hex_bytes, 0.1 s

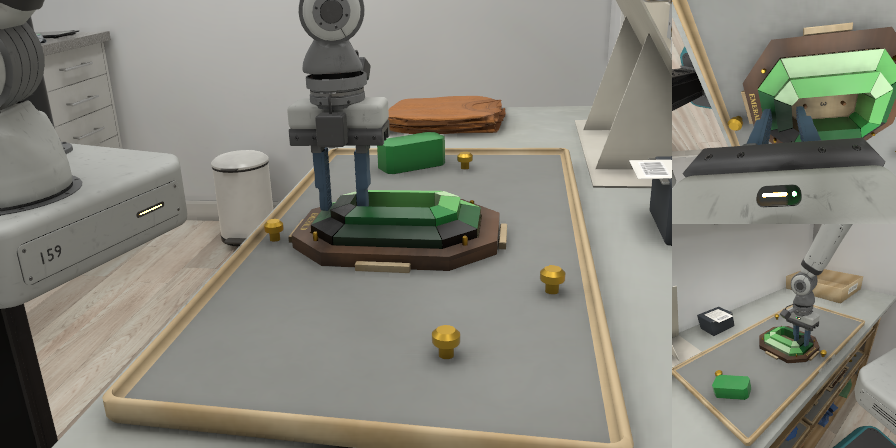R -9 279 818, 0 100 0, 97 0 -24, 35. Camera 340, -2 35 93, 100 7 0

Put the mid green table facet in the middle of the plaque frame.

82D8017A080180281C68E
